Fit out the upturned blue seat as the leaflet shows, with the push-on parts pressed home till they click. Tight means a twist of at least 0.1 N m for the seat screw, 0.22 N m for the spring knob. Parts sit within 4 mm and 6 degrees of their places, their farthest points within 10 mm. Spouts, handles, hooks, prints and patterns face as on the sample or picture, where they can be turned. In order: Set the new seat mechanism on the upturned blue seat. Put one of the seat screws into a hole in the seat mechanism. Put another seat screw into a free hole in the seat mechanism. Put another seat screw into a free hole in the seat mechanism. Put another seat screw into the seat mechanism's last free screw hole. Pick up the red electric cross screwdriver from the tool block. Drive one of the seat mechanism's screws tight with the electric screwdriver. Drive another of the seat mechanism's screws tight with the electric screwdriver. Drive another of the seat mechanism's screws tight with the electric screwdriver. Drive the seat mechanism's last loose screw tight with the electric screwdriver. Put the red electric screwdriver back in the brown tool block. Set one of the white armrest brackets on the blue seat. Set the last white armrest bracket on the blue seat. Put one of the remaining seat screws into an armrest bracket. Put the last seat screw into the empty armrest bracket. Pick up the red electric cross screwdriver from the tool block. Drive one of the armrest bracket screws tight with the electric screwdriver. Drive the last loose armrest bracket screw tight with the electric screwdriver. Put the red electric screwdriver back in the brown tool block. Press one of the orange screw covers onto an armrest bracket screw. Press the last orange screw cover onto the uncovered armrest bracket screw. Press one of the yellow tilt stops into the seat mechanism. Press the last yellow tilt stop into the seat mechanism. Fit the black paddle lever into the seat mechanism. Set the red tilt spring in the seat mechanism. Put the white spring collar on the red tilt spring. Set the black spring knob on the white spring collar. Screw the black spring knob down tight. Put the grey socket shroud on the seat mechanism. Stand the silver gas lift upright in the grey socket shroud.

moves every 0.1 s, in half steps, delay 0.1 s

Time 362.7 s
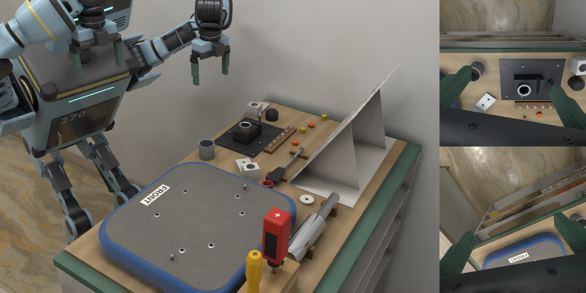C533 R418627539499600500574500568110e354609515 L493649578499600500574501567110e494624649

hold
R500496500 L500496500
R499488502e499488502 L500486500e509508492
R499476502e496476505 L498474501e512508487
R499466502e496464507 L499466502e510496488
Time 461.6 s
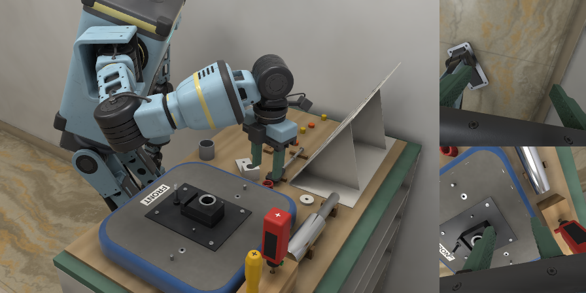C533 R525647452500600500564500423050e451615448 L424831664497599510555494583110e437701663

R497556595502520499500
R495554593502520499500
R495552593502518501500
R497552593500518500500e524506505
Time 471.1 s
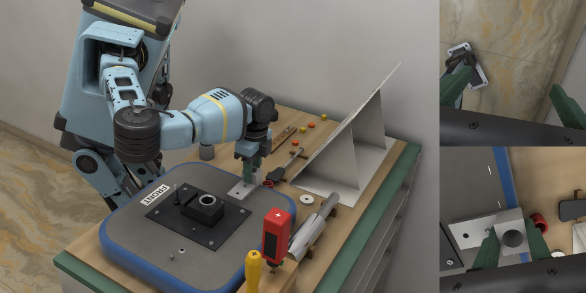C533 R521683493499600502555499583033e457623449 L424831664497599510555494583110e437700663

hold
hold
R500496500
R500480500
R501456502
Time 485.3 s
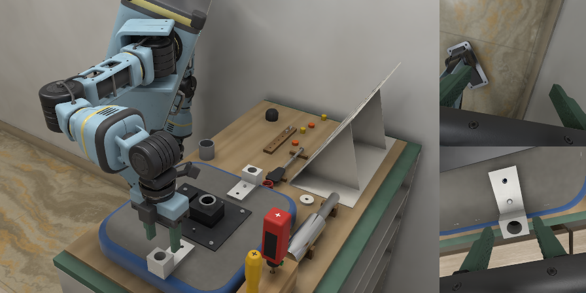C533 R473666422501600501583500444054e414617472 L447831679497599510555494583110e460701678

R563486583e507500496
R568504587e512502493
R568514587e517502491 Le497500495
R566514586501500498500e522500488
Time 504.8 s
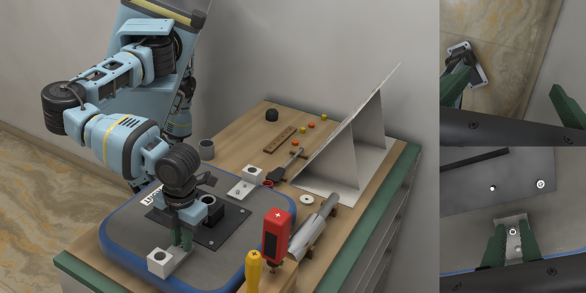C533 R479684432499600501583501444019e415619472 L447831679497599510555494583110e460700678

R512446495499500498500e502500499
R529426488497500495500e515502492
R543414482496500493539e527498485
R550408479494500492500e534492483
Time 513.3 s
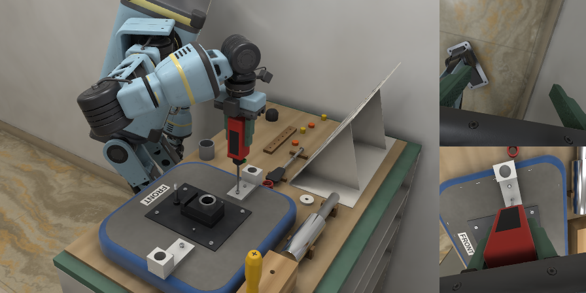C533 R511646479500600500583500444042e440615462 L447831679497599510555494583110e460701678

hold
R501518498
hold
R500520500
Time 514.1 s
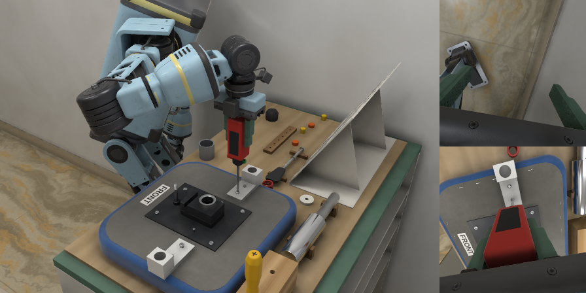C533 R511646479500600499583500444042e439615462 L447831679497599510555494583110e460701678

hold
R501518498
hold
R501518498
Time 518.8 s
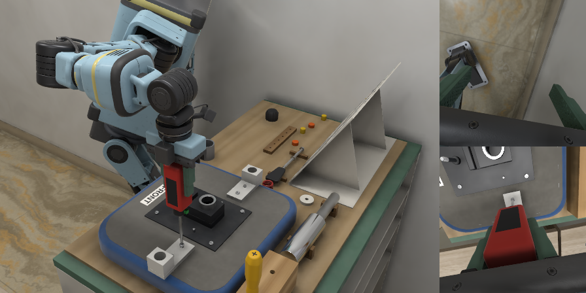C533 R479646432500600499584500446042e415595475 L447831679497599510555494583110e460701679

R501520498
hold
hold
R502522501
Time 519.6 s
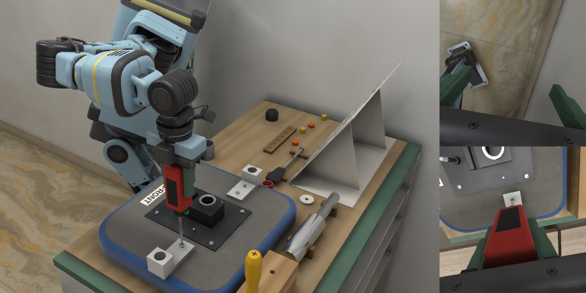C533 R479646432500600499584500446042e415595475 L447832679497599510555494583110e460701679

hold
R502522501
hold
hold
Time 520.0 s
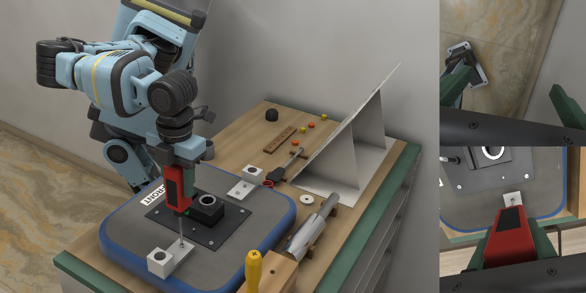C533 R479646432500600499584500446042e415595475 L447831679497599510555494583110e460701679

hold
hold
hold
R501522498
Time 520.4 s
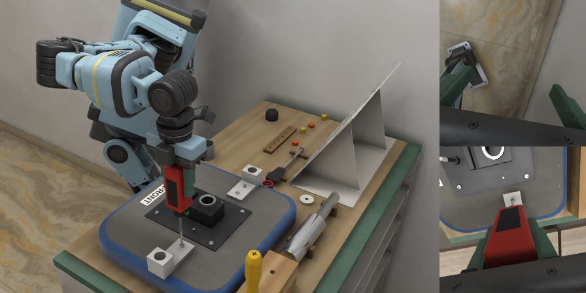C533 R479647432500600499584500446042e415595475 L447831679497599510555494583110e460701679

hold
hold
hold
hold
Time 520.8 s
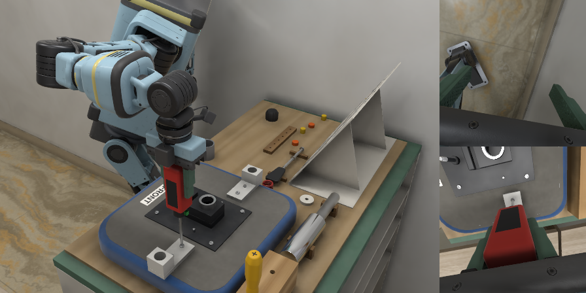C533 R479647432500600499584500446042e415595475 L447832679497599510555494583110e460701679

R502522501
hold
hold
hold
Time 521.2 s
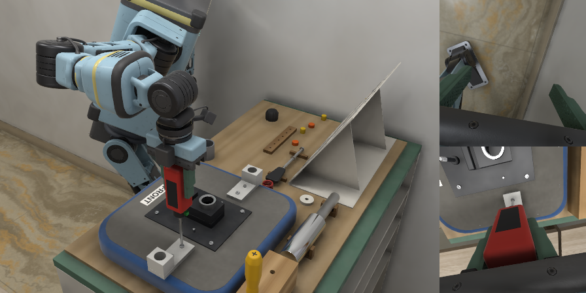C533 R479647432500600499584500446042e415595475 L447832679497599510555494583110e460701679

hold
hold
R501522498
hold
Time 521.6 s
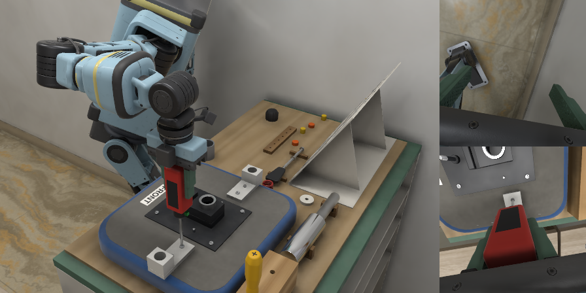C533 R479647432499600499585500447042e415595475 L447831679497599510555494583110e460701679

hold
R501516498504498499500
R501510498504494501500
R502502501
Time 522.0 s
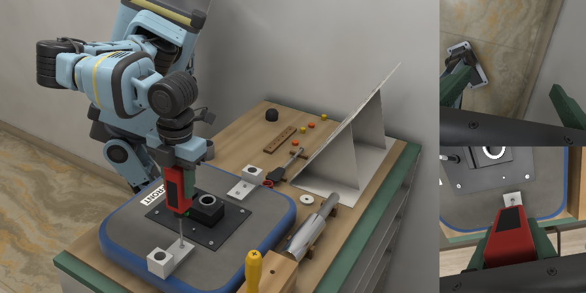C533 R479647432500600499585500448042e415595475 L447832679497599510555494583110e460701679

R501494502502498501500
R499486502
R502478501501500498500
R512480495495500494500
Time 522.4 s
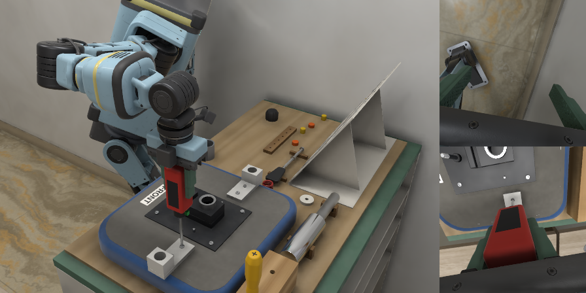C533 R479646432499600501586501450042e415595475 L447831679497599510555494583110e461701679

R526486489491500489500
R546490480487502480500
R562494473483502474500
R575496466481502473500
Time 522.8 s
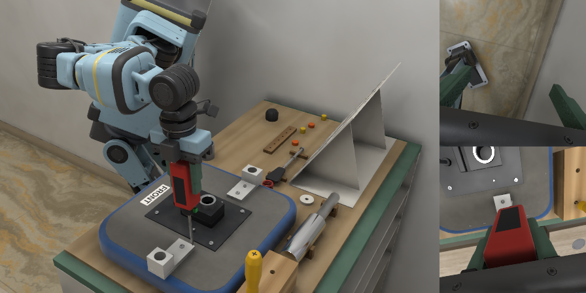C533 R485643429508600495586490449042e416595474 L447831679497599510555494583110e461701679

R584496462480502475500e530524478
R594494459488504484500e556526467
R597494460495504494500e586530457
R591498462504504507500
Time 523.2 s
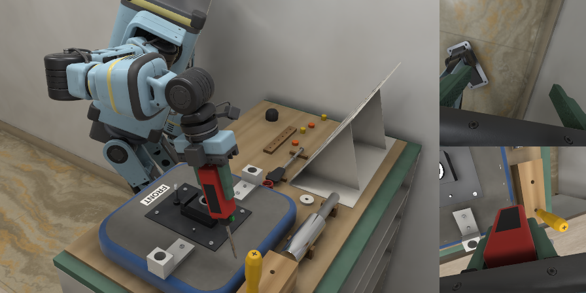C533 R503642422524595483581470450042e423600469 L447831679497599510555493583110e460701679

R581500468512504516500
R564502473517504522500
R548504479518502522500
R538506486519502520500e646556506
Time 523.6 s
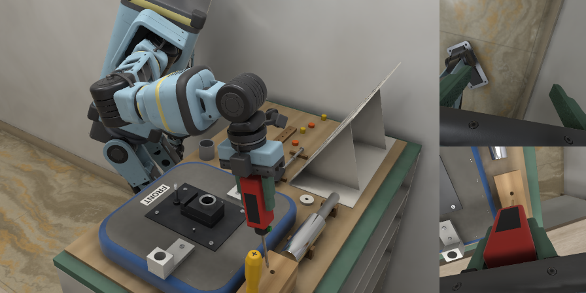C533 R521642414512599491583485446042e460616461 L447831679497599510555494583110e460701678

R533504495515502519500e618512516 Le501500502
R524496497508500515500e583482516
R511494499504500507500
hold
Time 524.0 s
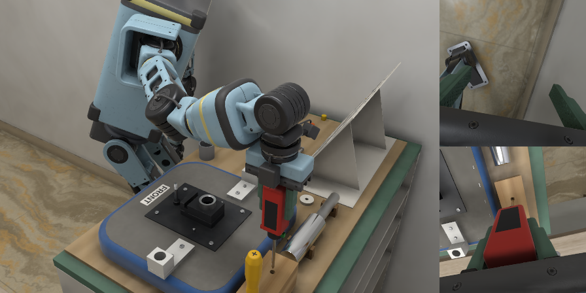C533 R528643412501600500583499444042e477617464 L447831679497599510555494583110e460701678

hold
hold
R499512502
R500526500
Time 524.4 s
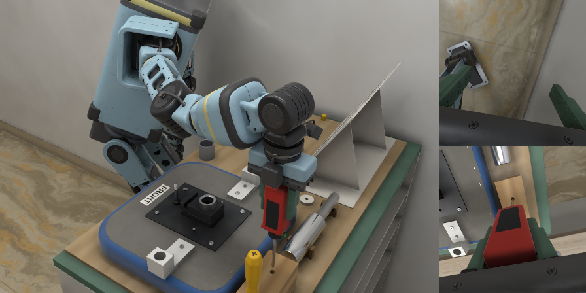C533 R528643412501600501583500444042e478616464 L447831679497599510555494583110e460701678

R499538498
R498542499
R500552500
R500556500
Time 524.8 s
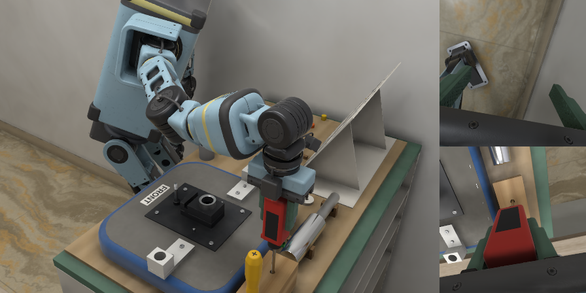C533 R528651412500600501583500444042e475619463 L447831679497599510555494583110e460701678

R500548500
R500532500
R500514500
hold
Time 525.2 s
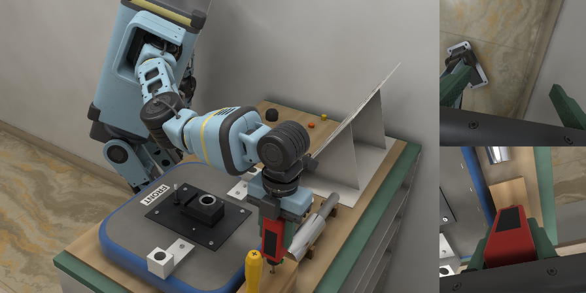C533 R528661412500600501583500444042e472622463 L447831679497599510555494583110e460701678

hold
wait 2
R500500500498500499517
hold
hold
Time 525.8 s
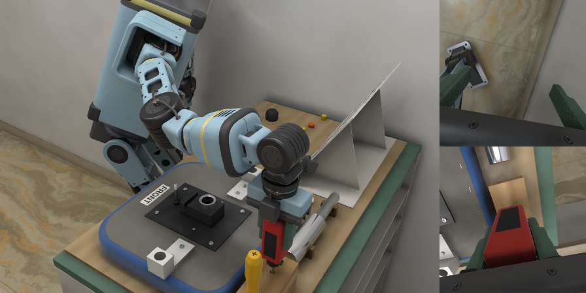C533 R528662412501600500583500444057e471622462 L447831679497599510555494583110e460700678

hold
R500490500
R499470502
R499442502
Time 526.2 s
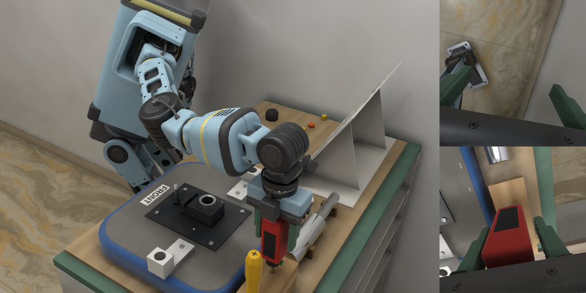C533 R528660412501600500583499444059e472621463 L447831679497599510555494583110e460701678

R499418502
R499414502502500501500
R502430507
R504444507499498502500e512462503
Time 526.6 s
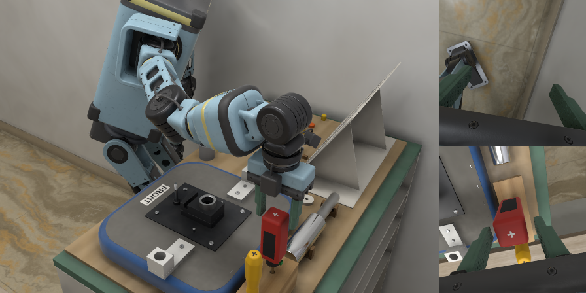C533 R528643412501600501583500444059e478616464 L447831679497599510555494583110e460700678

R502450507e499454502
R501448511500498500500e493452502 Le502500501
R505454525501494498500e485462502
R508462536500492500500e478472498 Le503500505
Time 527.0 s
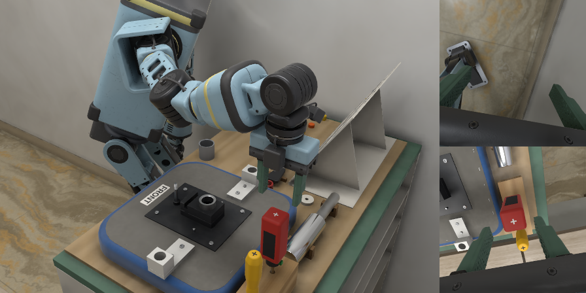C533 R528632415501600500584500446059e477607464 L447831679497599510555494583110e460700677

R509466540500492500500e477472499
R512478552500490500479e472482496
R519496577500486500500e462504493 Le500500500
R521520596500482500500e464522489
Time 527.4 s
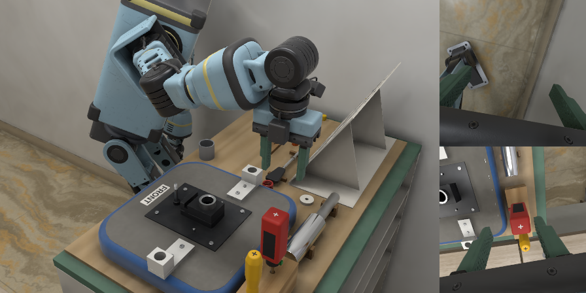C533 R530626423501600500587499451053e472603464 L447831679497599510555494583110e460700678

R522538602502480501500e467528490
R523546599502480501500
R523550597500480500500
R523550597500482500500
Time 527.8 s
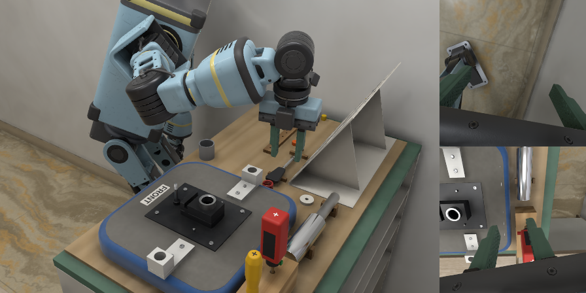C533 R535634447500600500594500466038e465609462 L447831679497599510555493583110e460700678

R523550599500480500500
R523550599502480499500
R523550599502480499500
R525548597500482500500
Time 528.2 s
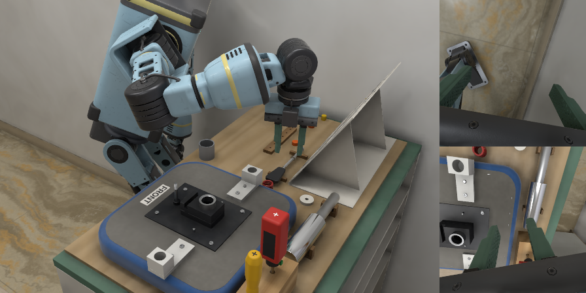C533 R540645468500600500598500479038e466611462 L447831679497599510555494583110e460700678

R525548597500482500500
R525550599501480498500e534490506
R523550599501480498500e539486509 Le505500506
R523548597502480501500
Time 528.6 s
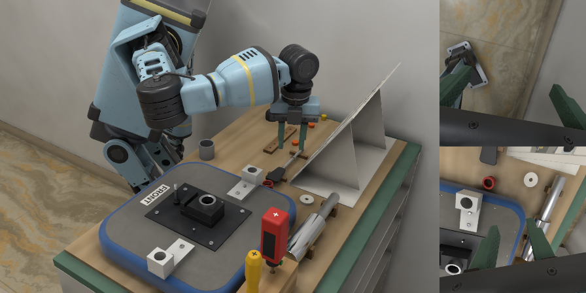C533 R544656489500600500600500494038e473609463 L447831679497599510555494583110e460700677

R523548597502480501500
R523548597501480498500
R523550597501480498500
R523548599500482500500e574492532
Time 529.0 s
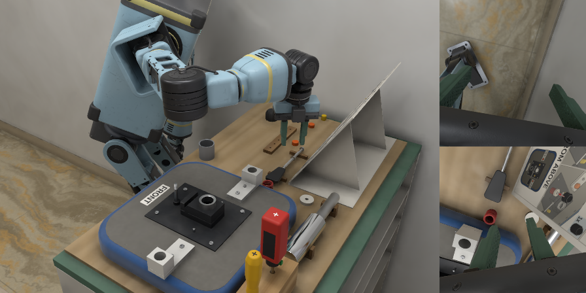C533 R548665507500600500600500507038e483608466 L447831679497599510555494583110e460701678

R523548599500482500500e578492538 Le500500500
R523548599500480500500e579500544
R521550598502480501500e579508549 Le503502505
R523548597502482499500e576510554
